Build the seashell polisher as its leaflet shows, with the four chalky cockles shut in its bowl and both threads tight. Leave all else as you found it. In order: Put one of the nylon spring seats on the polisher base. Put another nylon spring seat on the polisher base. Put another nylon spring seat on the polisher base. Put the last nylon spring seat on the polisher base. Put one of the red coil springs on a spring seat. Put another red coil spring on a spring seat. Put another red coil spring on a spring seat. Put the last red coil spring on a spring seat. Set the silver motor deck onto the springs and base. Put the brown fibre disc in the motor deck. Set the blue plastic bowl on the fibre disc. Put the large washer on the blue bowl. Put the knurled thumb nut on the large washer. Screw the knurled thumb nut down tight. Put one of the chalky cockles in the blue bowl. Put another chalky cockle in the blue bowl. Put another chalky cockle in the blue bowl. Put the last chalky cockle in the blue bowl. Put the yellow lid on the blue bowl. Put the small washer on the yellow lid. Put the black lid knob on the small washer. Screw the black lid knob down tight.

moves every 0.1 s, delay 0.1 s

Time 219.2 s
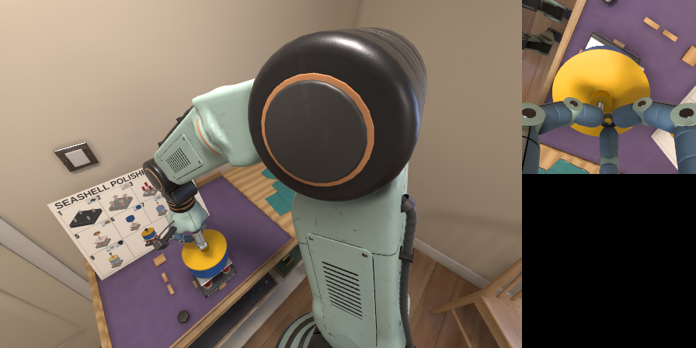C539 R458623325499600499433500574012t500485632i511506632m487507633e518513285

Rt500503498i496500498m505496496
hold
hold
hold
R499503500
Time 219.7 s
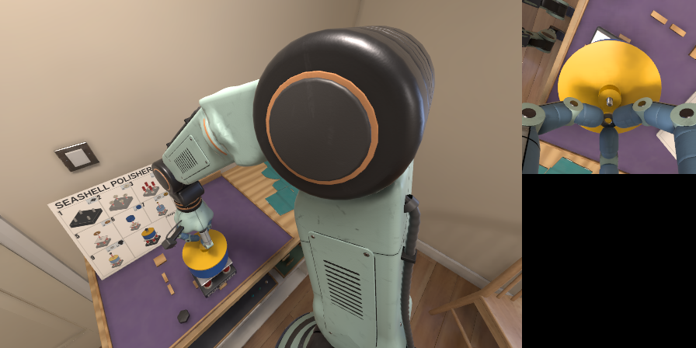C539 R460624327500600500433500574012t500485632i511506632m487507633e519513285

R498505500
R499505500
R499505500
R500506500
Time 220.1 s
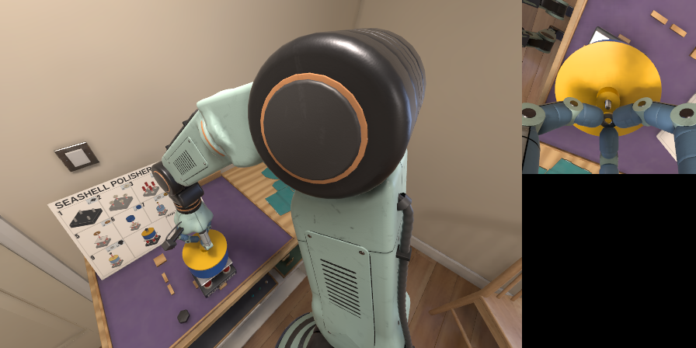C539 R460625326500600500433500574012t500485632i511506632m487507633e518514286

R500506500
R500506500
R500506500
R500506500
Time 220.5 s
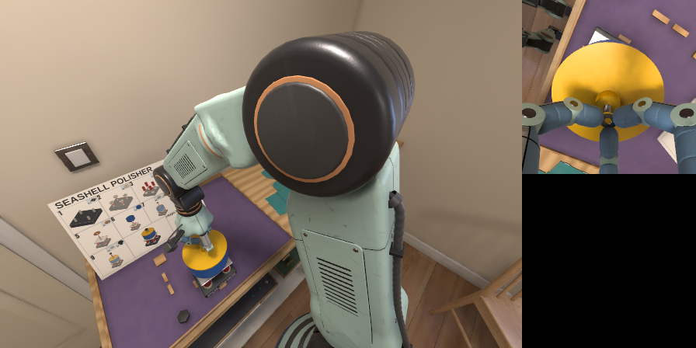C539 R460628327500600500433500574012t500485632i511506632m487507633e517514287

R500505500
R500505499i496501499
R500506499
R500506500
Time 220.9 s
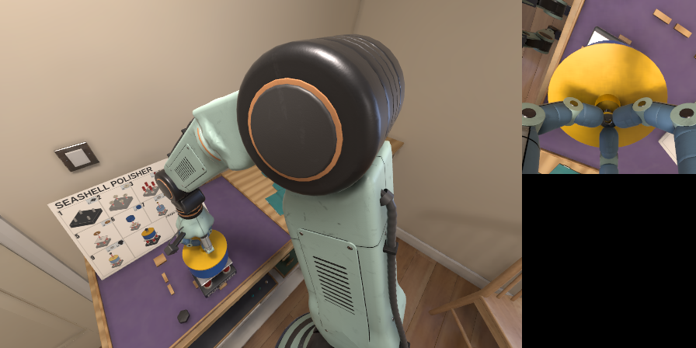C539 R460630326500600500433500574012t500485632i511506632m487507633e515515288

R500506501
R500506500
R500504500
R500500500t500504497i495500498m506495495
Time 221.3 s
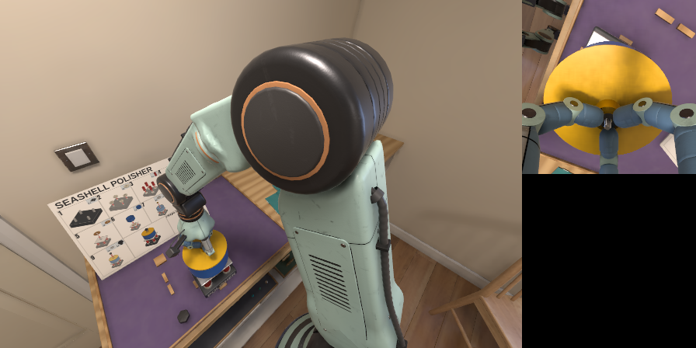C539 R460633326500600500433500574012t500486632i511507632m487507632e514515289

Ri495499498
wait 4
Rt500503498i496499498m506496496
Rt500501499i498500499m502498498
R500500500t500499500i501500500m499500500
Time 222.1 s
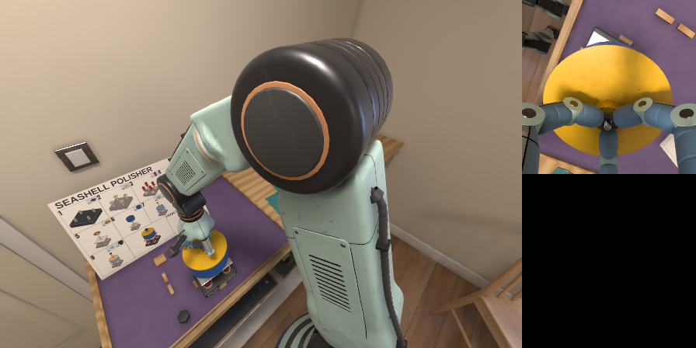C539 R460633326500600500433500574012t500486632i511507632m487507632e514515289

Rt500497500i503502500m497502500
Rt500495500i505503500m496503500
Rt500487501i513508500m489507500
hold
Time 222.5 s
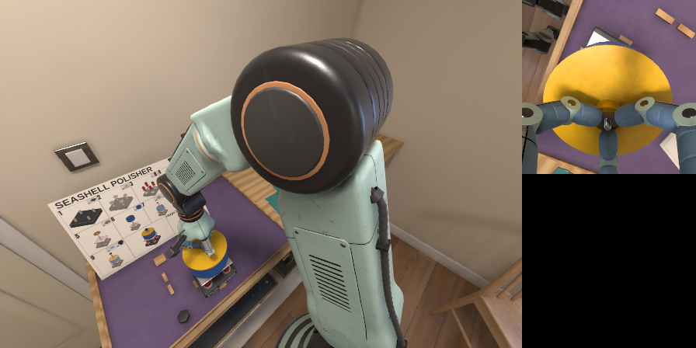C539 R460633326500600500433500574017t500483632i514508632m485508632e514515289

hold
Rt500497500
hold
hold
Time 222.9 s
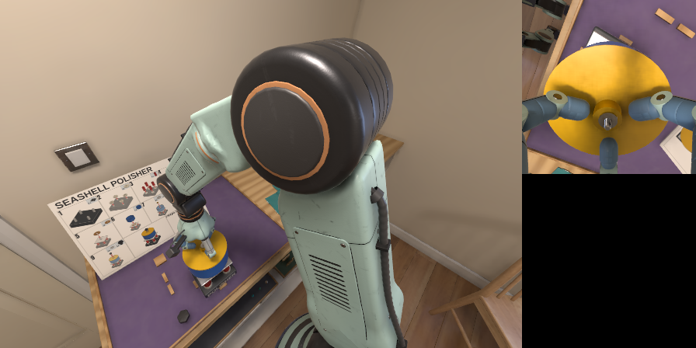C539 R460633326500600500433500574041t500471633i525515632m475514632e514515289

R500499500
R500498500
R500493500500499500500
R500487499
R497482491500495500500
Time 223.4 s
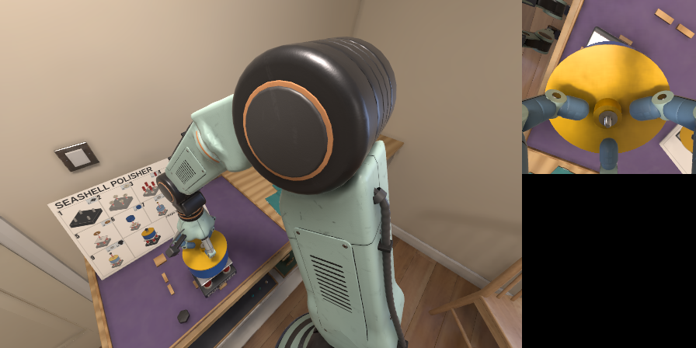C539 R460632326500600500433500574041t500471633i525515632m475514632e515515288

R492480481500489500500
R485487466500480500500
R481499453500472500500
R480514450499466500500
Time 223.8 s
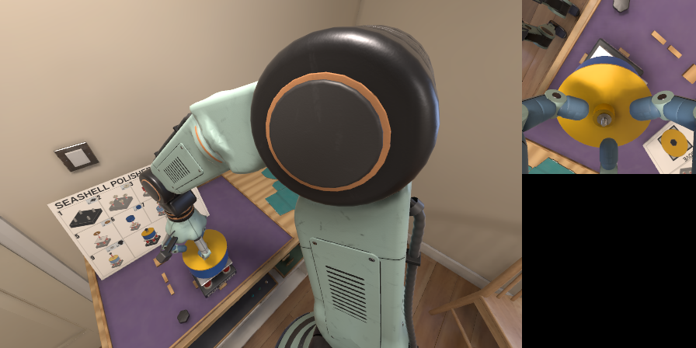C539 R456624318500600500421500561041t500471633i525515632m475514632e518513283

R480528452499461501500
R483542460499461501500
R487551469499462500500
R492555481500467500500
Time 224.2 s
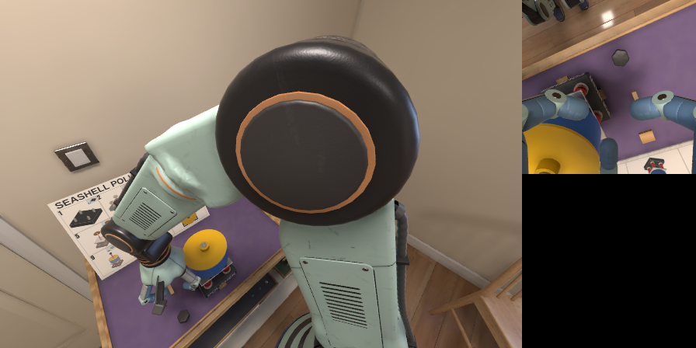C539 R449633299500600500401500517041t500471633i525515632m475514632e511515281

R496556489500473501500
R499546495499484501500
R500532499499494501500
R501517500
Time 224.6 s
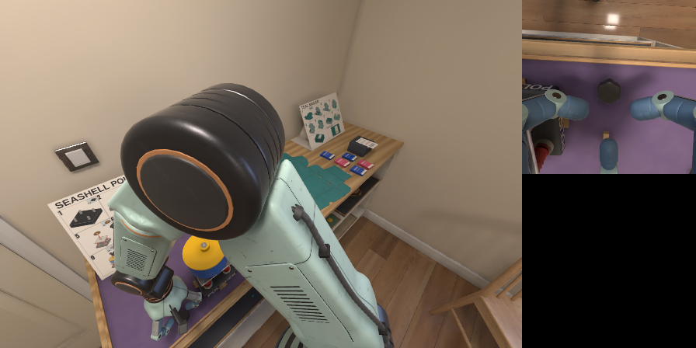C539 R446658291500600500404500470041t500471633i525515632m475514632e494523284

R500506500
hold
hold
R501511501
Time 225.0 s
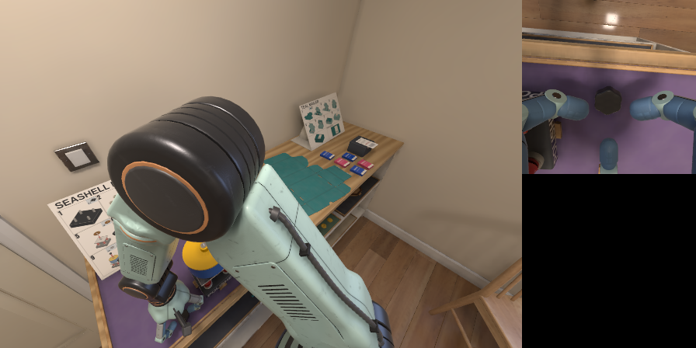C539 R446663291499600500405499469041t500471633i525515632m475514632e490526285

R501522501501500499500
R500524501
R499520500
R501512500
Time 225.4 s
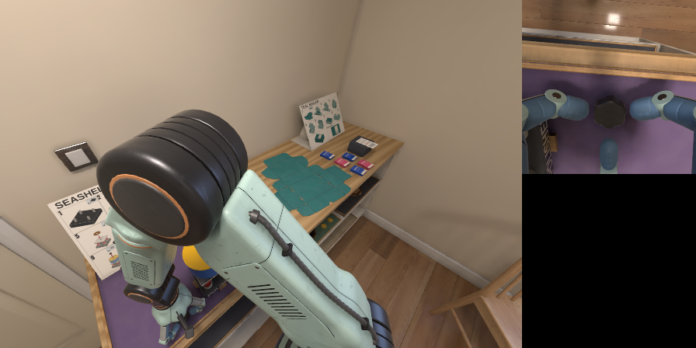C539 R446670292500600500405501469041t500471633i525515632m475514632e485530286

hold
hold
hold
Rt500507499i496497500m504498500
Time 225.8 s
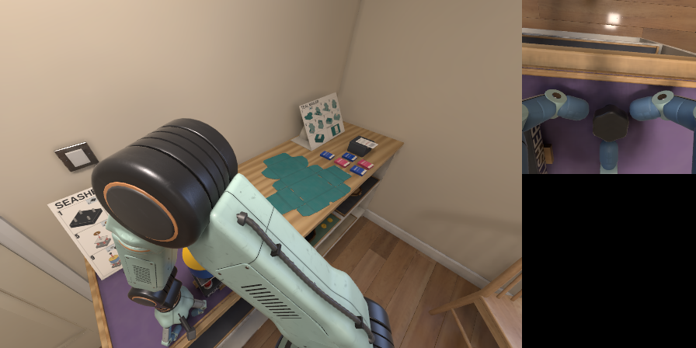C539 R446673292500600500405500469041t500471633i525515632m475514632e482532287

hold
Rt500506500
Rt500503500i496498500m504498500
Ri496498500m504498500
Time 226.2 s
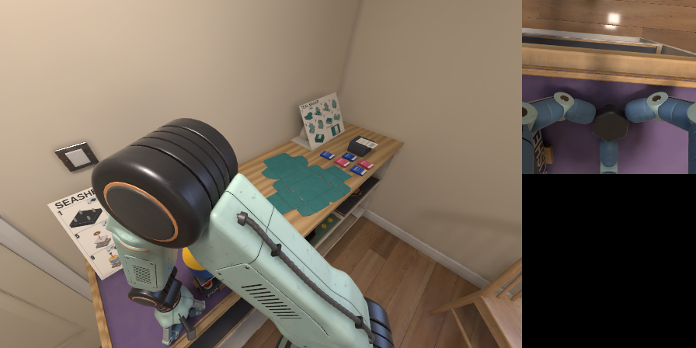C539 R446673292500600501405500469032t500478632i522512632m479512632e482532287

Rt500502500i496498500
Rt500498500i499500500m501500500
Rt500501498i496498497m504498497
Rt500505497i492495495m508495495
Rt500507496i489494493m511494493
R500499500
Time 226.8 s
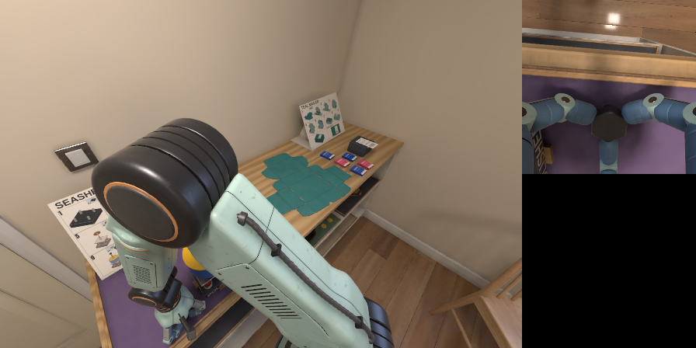C539 R446673292500600501405500469026t500479631i519510632m481510631e483532287

R500495500m509495495
R500488500
R500475500500497500500
R500463501499492500500
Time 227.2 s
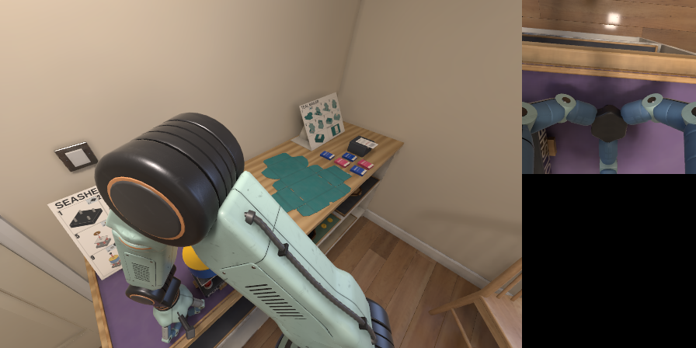C539 R446669292500600501405500469025t500479631i518510632m482510631e485530286

R501451503499479500500
R502445505500467500500
R503447508500461500500
R504453510499460500500
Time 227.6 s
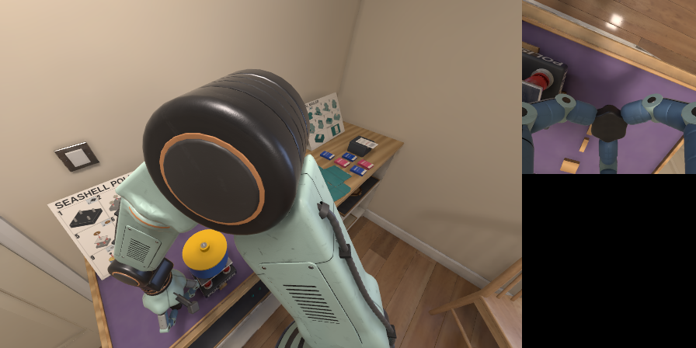C539 R447647293499600500423500437025t500479631i518510632m482510631e500520283

R505456514499459500500
R507461517500458500500
R508463522500457500500
R510466527500457500500
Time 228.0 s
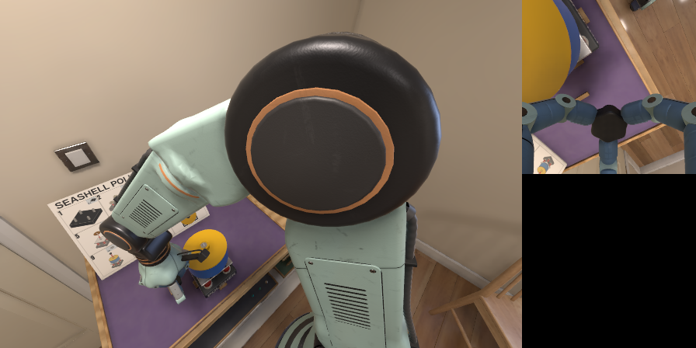C539 R450629300499600499475499403025t500479631i518510632m481510631e514514280

R513472532500458500500
R515478537501460500500
R517489541501463500500
R517500542500466500500
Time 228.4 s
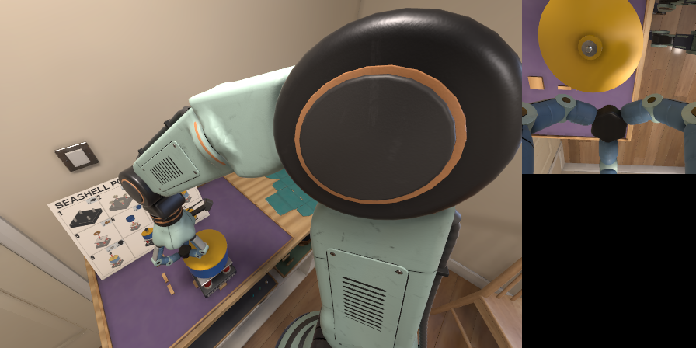C539 R455618313499600499529500404025t500479631i518510632m481510631e522512280

R512510530500476499500m510496495
R507515518501485499500
R503511506501493500500
R501504501
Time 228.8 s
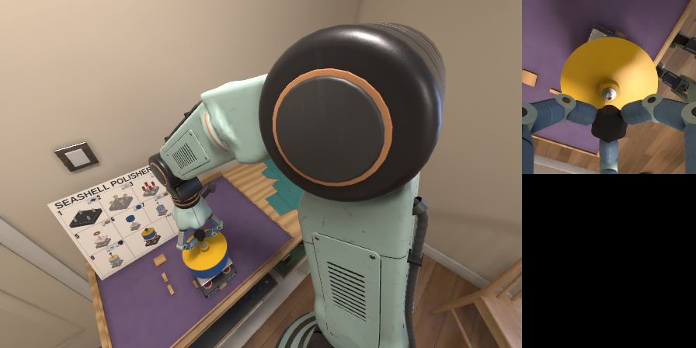C539 R460621326500600499563499422025t500479631i518510632m482510631e520513284

hold
hold
hold
R500502500500497500500
R500504500500495500500
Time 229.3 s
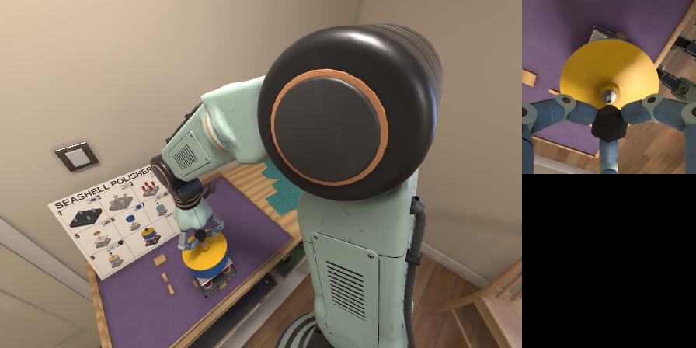C539 R460622327500600499564500423025t500479631i518510632m482510631e520513285

R500505500
R500506500
R500506500
R500505500
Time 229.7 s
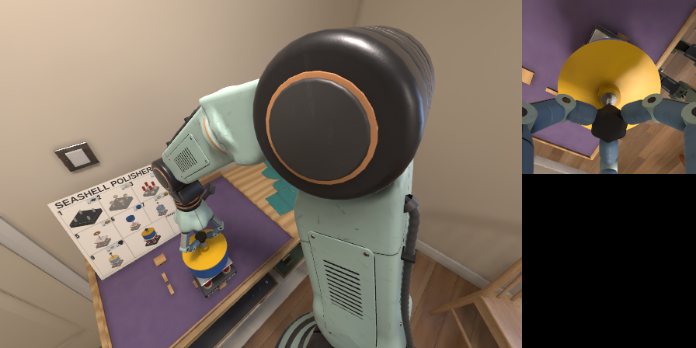C539 R460624327500600499567500426025t500479631i518510632m482510631e519513286

R500505500
R500506500
R500506500
R500505500
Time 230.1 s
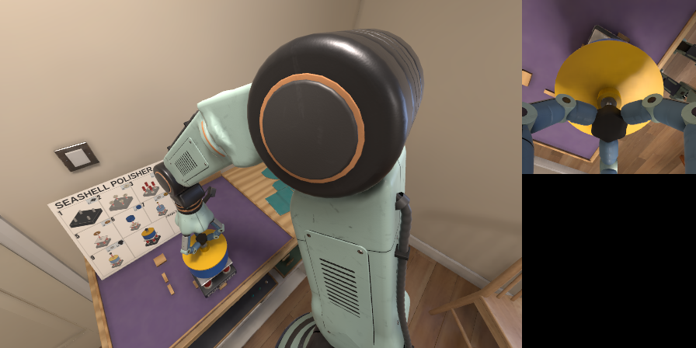C539 R460626327500600499567500426025t500479631i518510632m482510631e518514286

R500505500
R500505500
R500504500
R500500500
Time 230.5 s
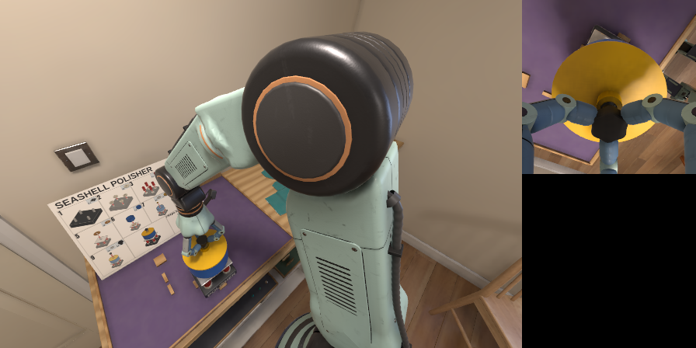C539 R460628327500600499567500426025t500480631i518510631m482510631e517514287

Ri491496495m510496495
hold
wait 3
R500500500500521500500
R500500500500543500500
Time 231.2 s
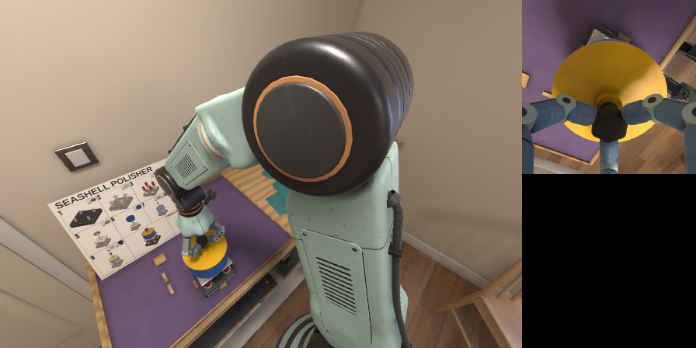C539 R460628327500600499564500423025t500480631i518510631m482511631e517514287

R500500501500551499500
R500500500500551499500t500504498i491497496m508496495
R500500500500551500500
R500500500500552500500m508496496
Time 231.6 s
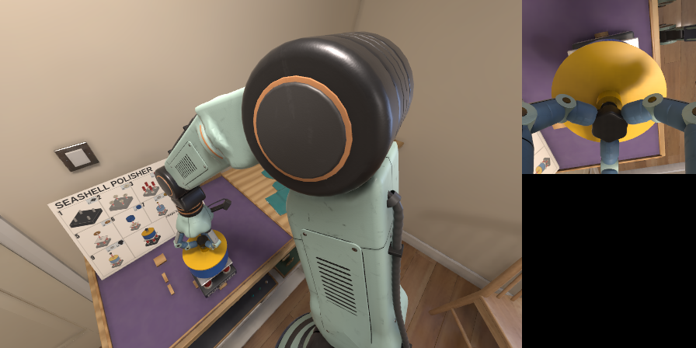C539 R460628327500600500493499400026t500480631i519510632m482511631e517514287

R500501500500552499500
R500501500500552499500
R500500500500552499500
R500500500500552500500
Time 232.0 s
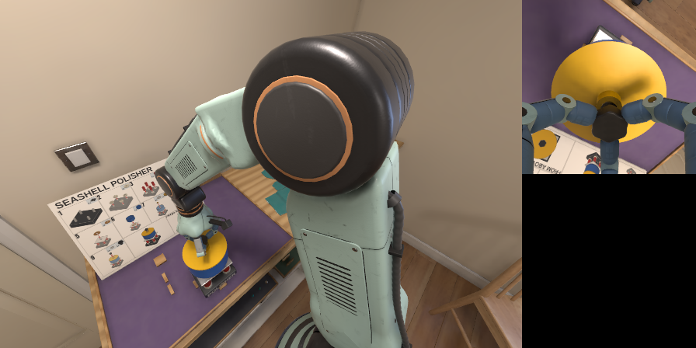C539 R460628327500600500432500427026t500480631i519510632m482511631e517514287

R500501500500552500500
R500501500500551499500
R499501501500551499500
R499501501500552500500
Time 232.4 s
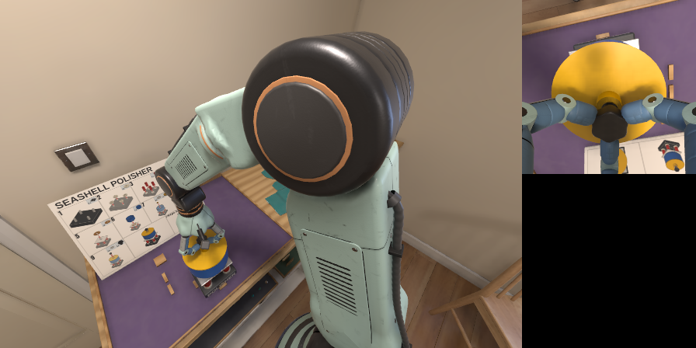C539 R460628327500600500400500507026t500480631i519510632m482511631e517514287

R500500500500552500500
R500501500500552500500
R500501501500551499500
R500500501500551499500
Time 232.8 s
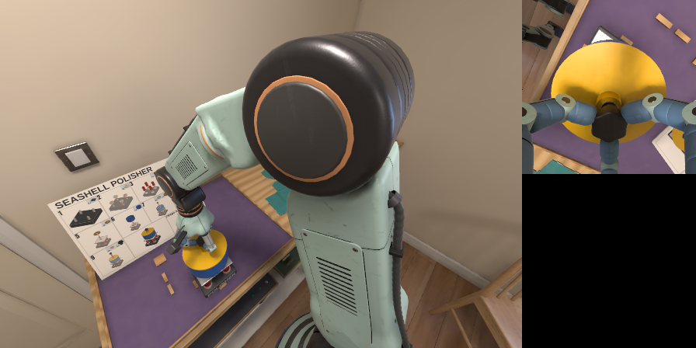C539 R460628327500600500435500576026t500479631i519510632m482511631e517514287

R499501501500552500500
R500501500500552500500
R500501500500551500500
R500501501500552499500
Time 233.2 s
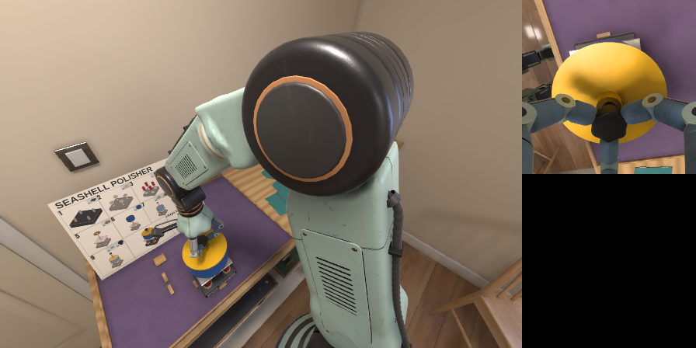C539 R460628327500600500506500600026t500479631i519510632m482511631e517514287

R500501501500552499500
R500501501500553500500
R500501500500551500500
R500501500500552499500
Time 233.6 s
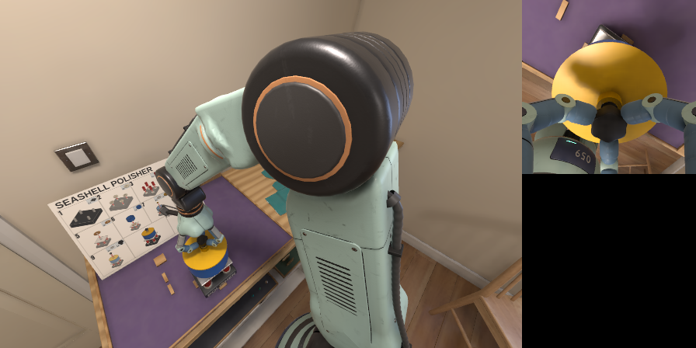C539 R460629327499600500575501566026t500479631i518510632m482511631e517514287

R500501501500552499500
R500501501500552500500t500504498i491498496m507496496
R500501500500552500500
R500501500500548499500
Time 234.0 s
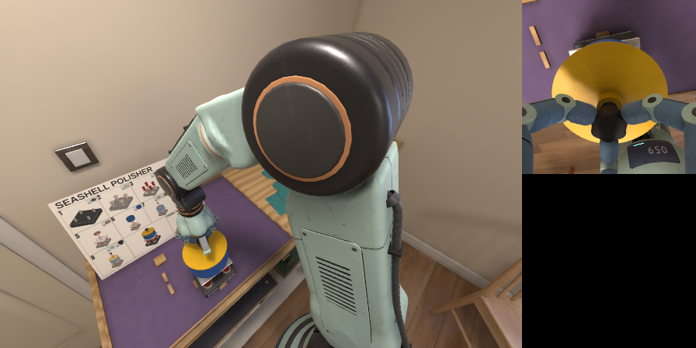C539 R460629327499600499600501494026t500479631i518510632m482510631e517514287

R500501501500530499500
R500501500500511500500
hold
hold
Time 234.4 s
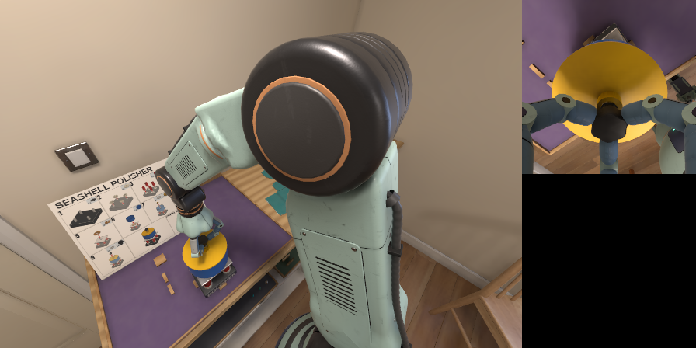C539 R460629327500600500591500457026t500479631i518511632m482510631e517514287

R500501500500497500500t500503499i494498497m506497497
R500501500500492500500t500501500i498499499m502499499
R500501500500474500500t500499500i501500500m499501500
R500501500500454500500t500497500i503501500m498502500
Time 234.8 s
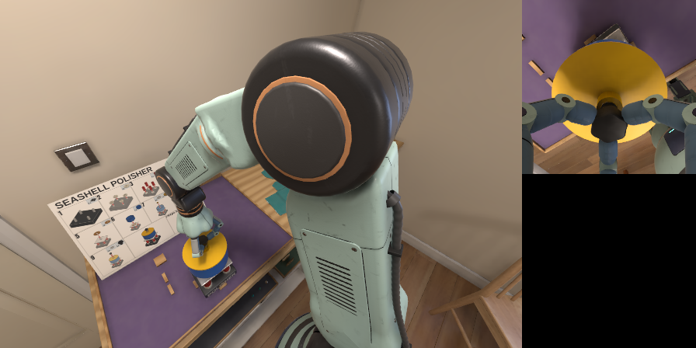C539 R460629327500600500594500467027t500479631i518511632m481510632e517514287

R500501500500445500500t500496500i503501500m498502500
R500501500500444501500i502501500
R500500500500445501500t500499500
R500500500500444500500t500499500i501501500
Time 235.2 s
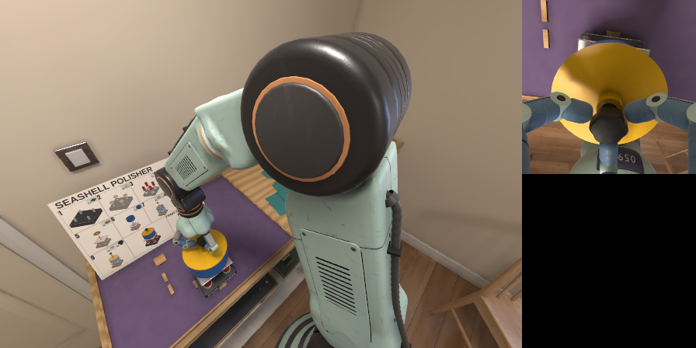C539 R460629327500600500594500535033t500475631i521512632m479512632e517514287

R500500500500445500500t500499501m499501501
R500500500499444501500i501501501
R500500500499445501500
R500500500500445500500
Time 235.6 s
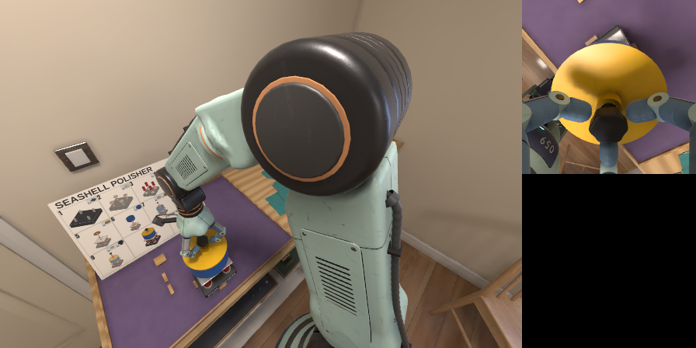C539 R460629327499600499526501597035t500474632i522513632m478513632e517514287

R500500500500445500500i501500500
R500500500500444501500
R500500500500444501500
R500500500500444500500
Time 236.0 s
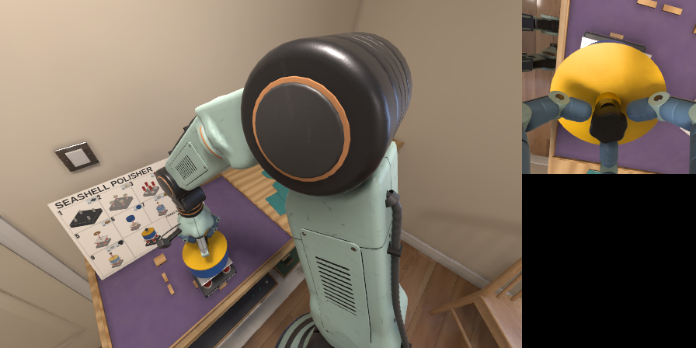C539 R460629327499600500446500584036t500474632i523513633m478513633e517514287

R500500500500444500500
R500500500500445500500
R500500500500445501500
R500500500500444501500
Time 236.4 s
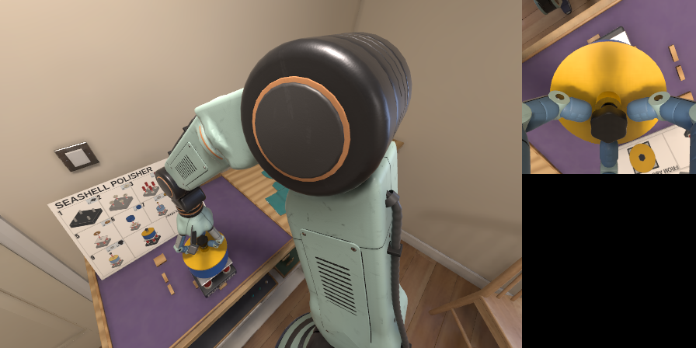C539 R460629327500600500401500516036t500474632i523513633m478513633e516514287

R500500500500444500500
R500500500500446500500
R500500500500446500500
R500500500500446500500
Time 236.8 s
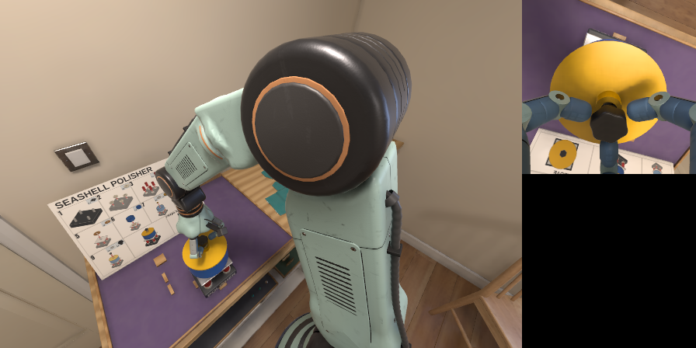C539 R460629327500600499422499437036t500474632i523513633m478513633e517514287

R500500500500445501500
R500500500500444501500
R500500500500445500500
R500500500500445500500
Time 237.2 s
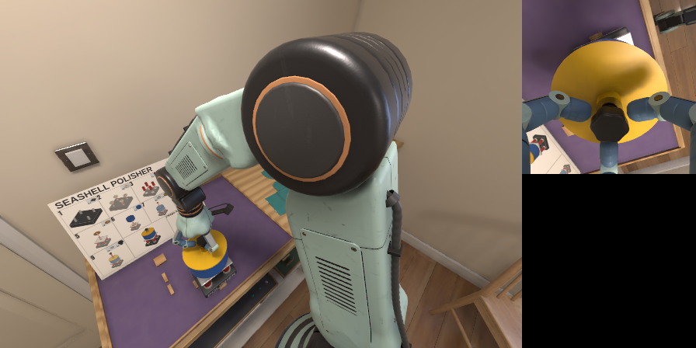C539 R460629327500600500494500400036t500474632i523513633m478513633e516514287

R500500500500444501500
R500500500500448501500
R501500500500469500500
R500500500500489500500
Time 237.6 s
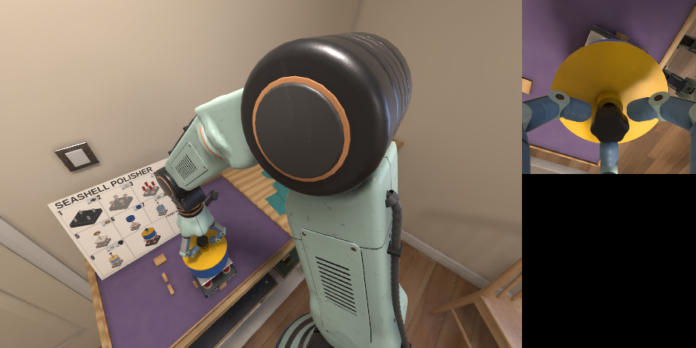C539 R460629327500600500565500424036t500474632i523513633m478513633e516514287

hold
hold
R501500500500501500500t500505500i496498500m504497500
R502499500500502500500
R501499500500503500500i496498500m504497500
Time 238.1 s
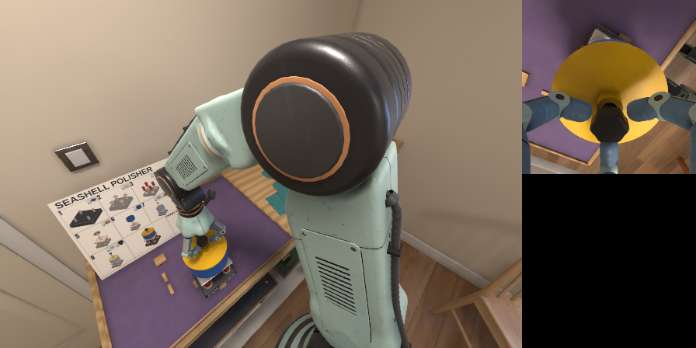C539 R460629327500600500568500427035t500475632i522513633m478513633e517514287

R501500500500503500500t500498500i496497500m501500500
R500500500500502500500t500499499i499499499m502499498
R500500500500506500500t500502498i496498497m506497496
R500500500500525500500t500506497i493496495m509495494
